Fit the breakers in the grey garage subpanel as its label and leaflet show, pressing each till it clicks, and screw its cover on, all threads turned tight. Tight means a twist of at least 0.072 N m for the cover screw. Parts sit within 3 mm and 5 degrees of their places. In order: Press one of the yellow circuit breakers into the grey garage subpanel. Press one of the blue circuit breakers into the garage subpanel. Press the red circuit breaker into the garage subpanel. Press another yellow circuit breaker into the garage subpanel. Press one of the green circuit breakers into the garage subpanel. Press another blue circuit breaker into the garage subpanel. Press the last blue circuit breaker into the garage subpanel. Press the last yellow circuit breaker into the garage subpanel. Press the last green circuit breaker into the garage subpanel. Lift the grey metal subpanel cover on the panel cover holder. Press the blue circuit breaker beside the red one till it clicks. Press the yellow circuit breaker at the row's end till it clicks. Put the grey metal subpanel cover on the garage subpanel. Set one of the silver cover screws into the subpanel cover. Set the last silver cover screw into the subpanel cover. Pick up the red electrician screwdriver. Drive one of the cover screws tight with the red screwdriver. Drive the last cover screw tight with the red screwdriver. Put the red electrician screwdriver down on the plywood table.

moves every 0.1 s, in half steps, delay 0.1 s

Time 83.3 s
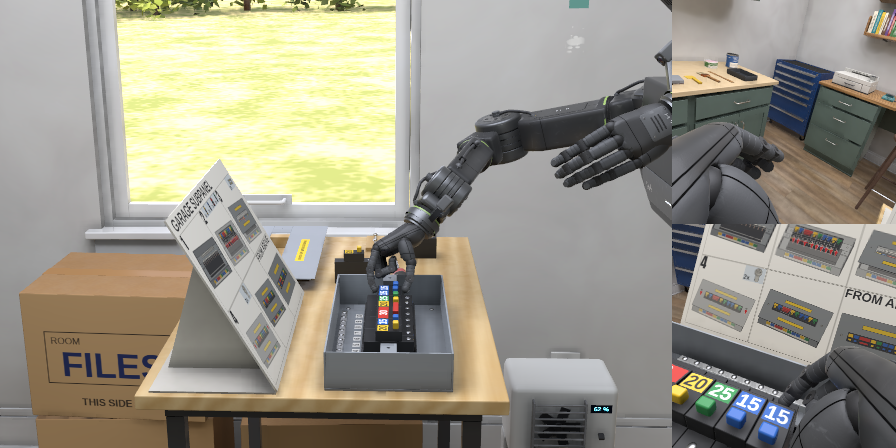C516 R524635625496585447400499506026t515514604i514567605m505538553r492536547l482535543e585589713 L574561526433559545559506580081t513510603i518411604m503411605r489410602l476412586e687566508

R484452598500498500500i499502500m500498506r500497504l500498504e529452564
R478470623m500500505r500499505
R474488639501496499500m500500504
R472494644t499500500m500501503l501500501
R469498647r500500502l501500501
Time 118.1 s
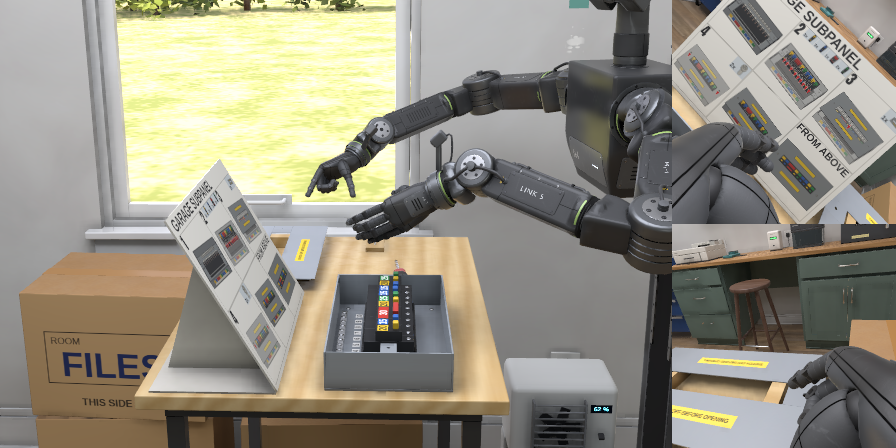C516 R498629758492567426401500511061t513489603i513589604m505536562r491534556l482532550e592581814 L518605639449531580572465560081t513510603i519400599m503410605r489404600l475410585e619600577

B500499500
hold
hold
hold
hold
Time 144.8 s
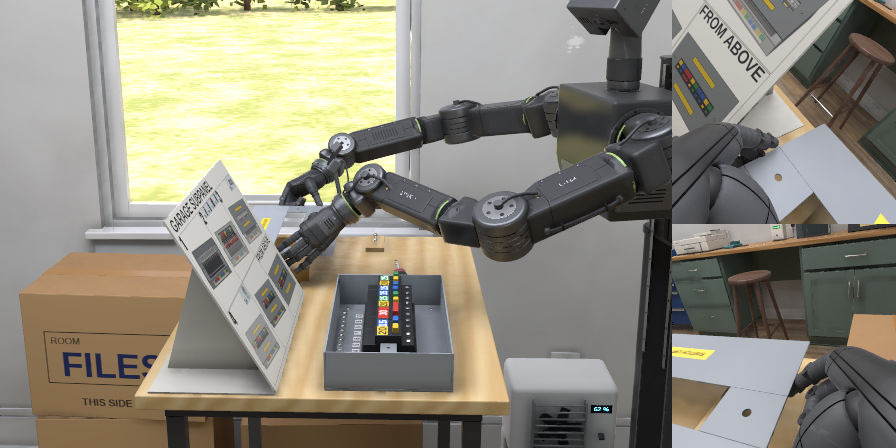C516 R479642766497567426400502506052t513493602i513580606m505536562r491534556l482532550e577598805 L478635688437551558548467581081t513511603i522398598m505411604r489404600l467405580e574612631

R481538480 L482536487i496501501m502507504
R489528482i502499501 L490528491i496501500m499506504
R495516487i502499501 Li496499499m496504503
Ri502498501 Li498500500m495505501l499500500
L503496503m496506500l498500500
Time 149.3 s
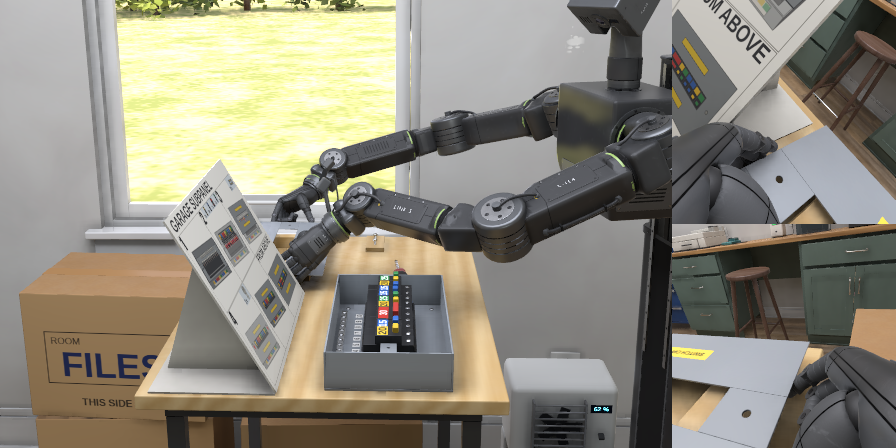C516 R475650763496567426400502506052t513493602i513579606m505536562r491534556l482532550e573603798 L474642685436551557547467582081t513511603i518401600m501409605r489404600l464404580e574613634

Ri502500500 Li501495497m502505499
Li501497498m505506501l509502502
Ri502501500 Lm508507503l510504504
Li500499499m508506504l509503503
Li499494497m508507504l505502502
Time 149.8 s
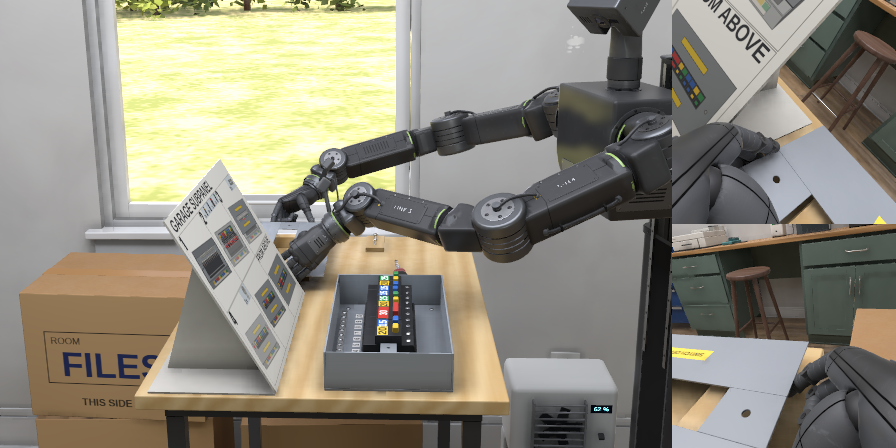C516 R475650763497567426400502506053t513493602i513580606m505536562r491534556l482532550e573603798 L474643685436551558548467582081t513511603i520403601m503410605r489404600l473406582e574613634

Li498494496m507507503l504502501
Li496494496m506508502l504502501
Li499497498m503508501l503503502
Li501500500m499507500
Lm497505499l501503502
Li501501500m495503498l501503502
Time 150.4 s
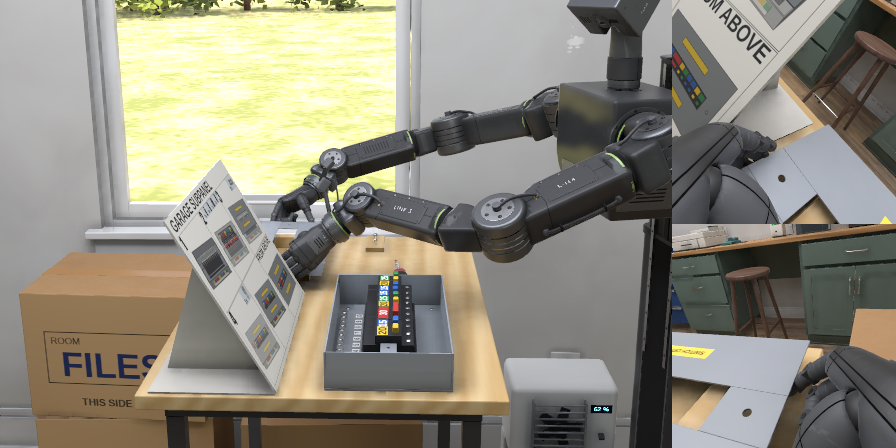C516 R475650764496567426400502506053t513493602i513581606m505536562r491534556l482532550e573603798 L474643685436551557547467582081t513511603i518400599m505411606r489404600l478409583e574613634

Lm495502498l501503502
Lm498502499
Lm502501500
Ri502499500 Lm507500501
Lm508500502
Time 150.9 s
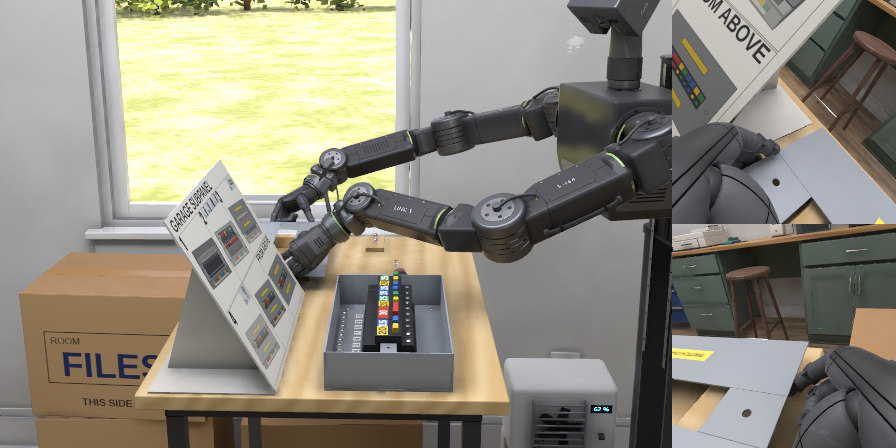C516 R475650764497567426400502506053t513493602i513580606m505536562r491534556l482532550e572603798 L474643685436551558548467582081t513510603i519403601m500411604r489404600l478410584e574613634

Li500495497m508502503
Ri502499501 Li499494496m508503503
Lm508505502
Li498494496m506507501
Li500495497m503506499
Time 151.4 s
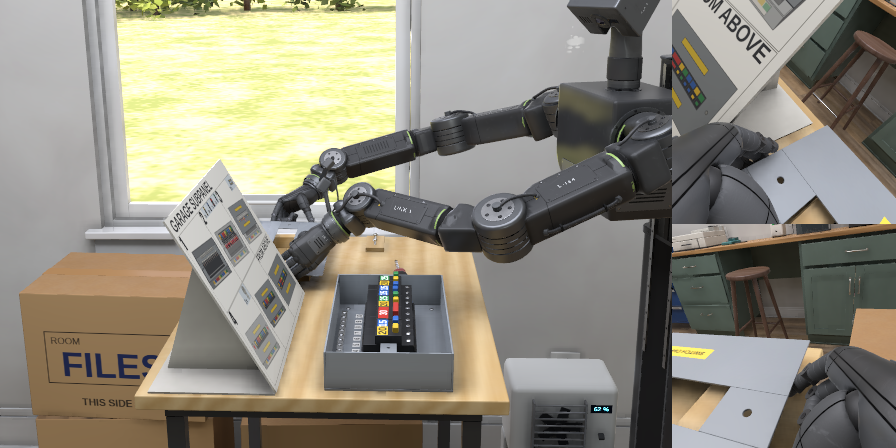C516 R475649764497567426400502506053t512493602i513580606m505536562r491534556l482532550e573603798 L474643685436551558548467582081t513510603i518401600m506409607r489404600l479410584e574613634

Li501499499m500503499
Li501500500m498501498l500502501
Ri502499500 Lm496501498
Lm497502498
Ri502500500 Li500497498m499504500
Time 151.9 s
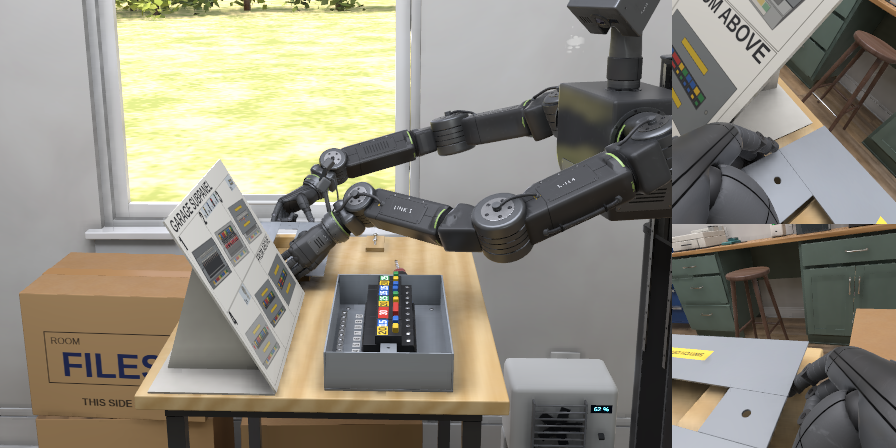C516 R475650763497567426400502506053t513493602i513580606m505536562r491534556l482532550e573603798 L474643685436551558548467582081t513511603i519401600m500409603r489404600l479411585e574613634

Li500499499m502505502
Lm506505503
Lm508506504
Lm508506504l501502501
Li500494496m508508503l501503502
Ri501500500 Lm507510502l501504502
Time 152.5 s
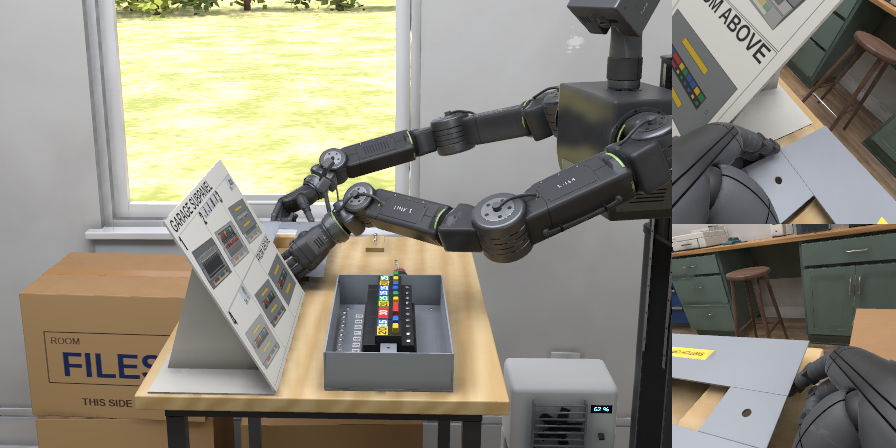C516 R475649764497567426400502506053t513493602i513580606m505536562r491534556l482532550e573603798 L474643685436551558547467582081t513511603i519403601m504408606r489404600l479412585e574613634

Li499494496m505510500
Lm502505499
Li500499499m499502498l500502501
Lm496501498
Li501500500m495502498
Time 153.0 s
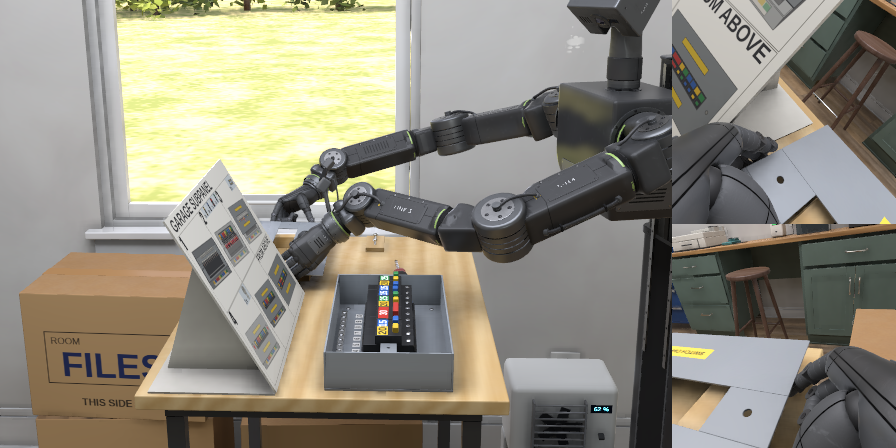C516 R475649764496567426400502506053t512493602i513580606m505536562r491534556l482532550e573603798 L474643685436551557547467582081t513510603i518401600m505410605r489404600l480415586e574613634

Li501497498m496502499
Ri502499500 Li501496498m499502501
Li500498499m503502503
Ri502499501 Lm507504503
Lm508504503
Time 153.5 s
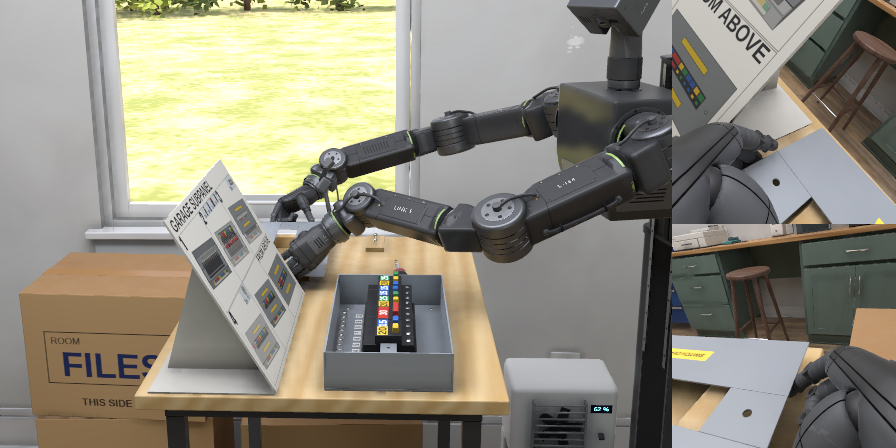C516 R475650764497567426400502506052t512493602i513579605m505536562r491534556l482532550e572603798 L474643685436551558548467582081t513510603i519399599m500409605r489404600l479414586e574613634

Ri502499501 Lm508506503
Lm508507502
Ri503498500 Lm506508500
Ri503499500 Lm504505499
Lm501502498
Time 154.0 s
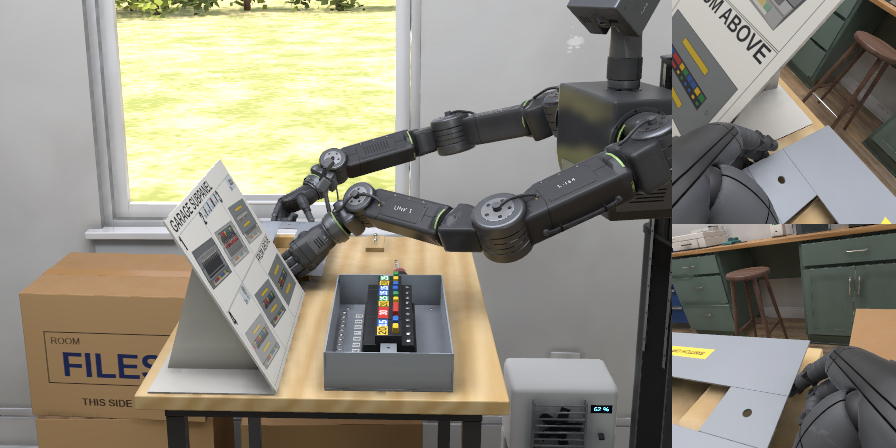C516 R475649764496567426400502506052t512493602i513580606m505536562r491534556l482532550e573603798 L474643685436551557547467582081t513511603i519400599m507410606r489404600l480415587e574613634

Ri502500500 Lm498501498
Lm495502498
Lm495503499
Lm497503501
L503494506m501503502
R503494500i501499501 L505494510m505504504
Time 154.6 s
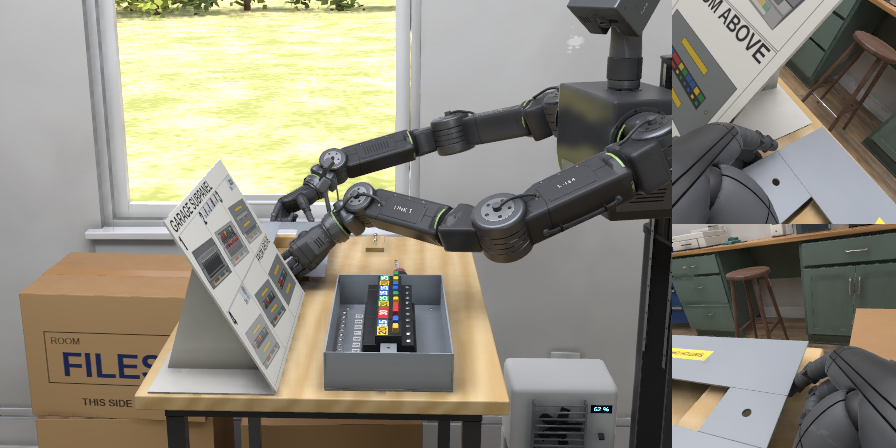C516 R475650764497567426400502506052t513493602i514580606m505536562r491534556l482532550e572603798 L474643685436551558548467582081t513511603i519400599m499410604r489404600l479414586e574613634

R504496504 L505496513m508505504
R505498507 L505496515m508506503
R506502505 L505502513m508508502
R508506500499502504500 L506508505499500504500m507509500
R511508497i502499500 L506510500m505505499
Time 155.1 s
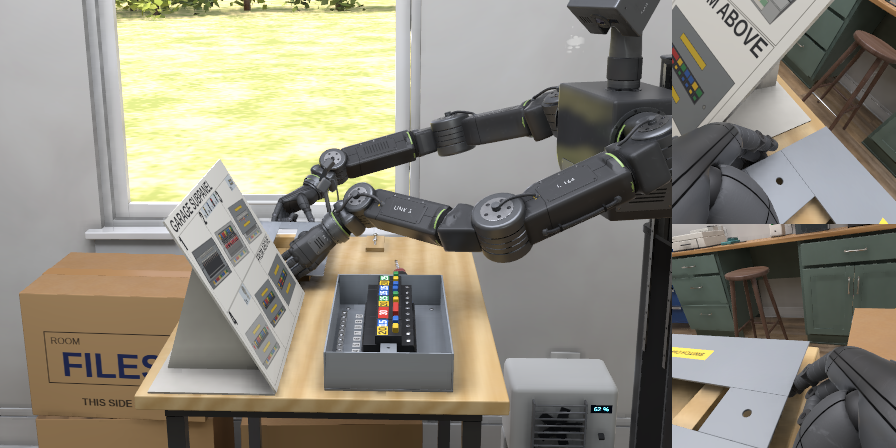C516 R475650765496567426400502506053t513493602i513580606m505536562r491534556l482532550e573603798 L474643686436551557547467582081t513511603i519400599m505409607r489404600l480415587e574614635

R510508495 L506506497497500506500m502502498
R507504501i502500500 L506500497m499500498
R504502504 L504498496m496500498r499500500
R505498510i502501500 L504498493499498504500m495500498r498499500
R505496515t502500500 L502498491m494500499
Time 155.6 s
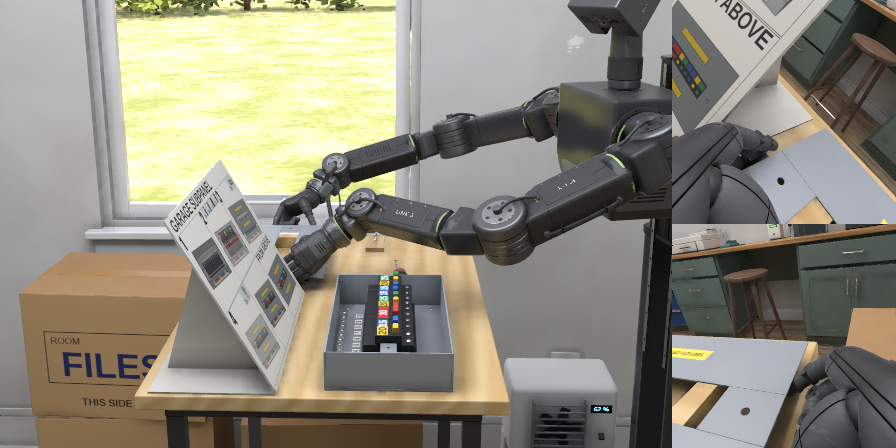C516 R476652765495567426400500507053t515493602i514580606m505536562r491534556l482532550e574605799 L474645686435550557548469582081t513510603i519400599m504411604r489404600l480416587e575615635

R504494520t502500500 L502500489497496503500m496499501
R504492522t498498501i499505499 L501500487m501499502r500500499
R504492517t496497501i498508498 L502496489499496501500m503500502r501500499
R503492511 L502486491m504501501
L503474494
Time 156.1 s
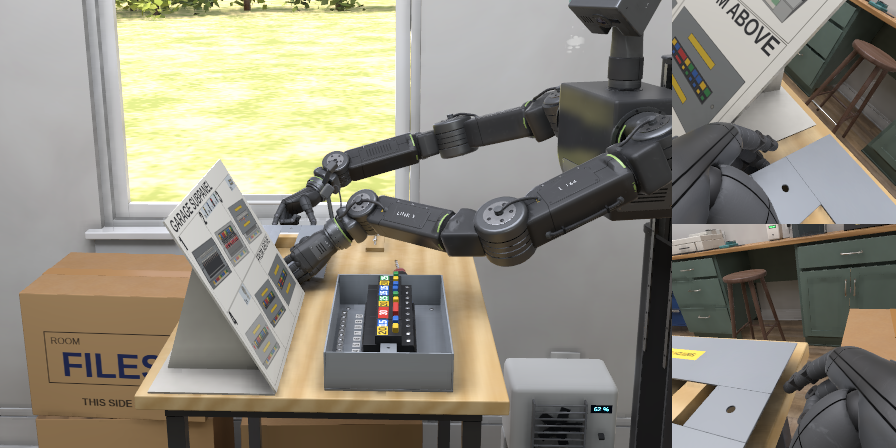C516 R476652769495567426400500507059t514490603i514586605m505536562r491534556l482532550e574605799 L474645684433550555547471583081t513510603i519400599m502410605r489404600l480416587e575615634

L503466497m502500500
L512464505m502500499r500500501
L530466514e498492487
L553464521503504503500e506500470
L576456523507512504500m499500500
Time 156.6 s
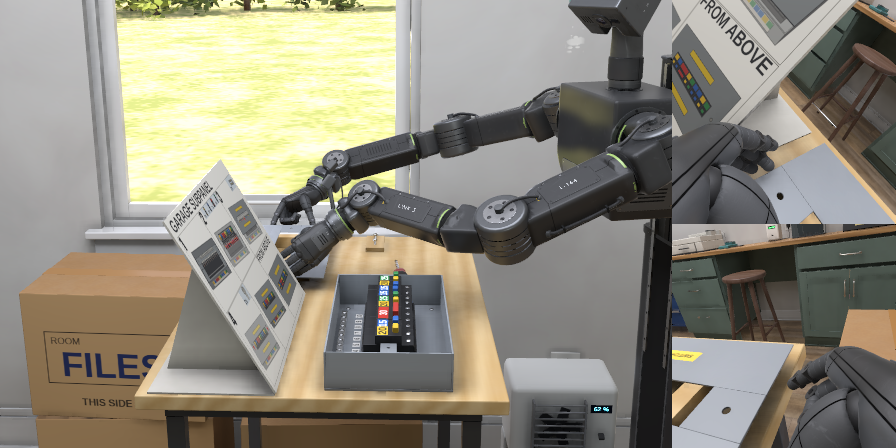C516 R476651770495567426400500507060t513489603i513588604m505536562r491534556l482532550e574605799 L476639685433550555547471584081t513510603i519400599m505411605r489404600l480416587e575614632

L593448517514522505500
L603438502520530505500
L592444494519528506500e537508412
L562460491513520504500
L534480496
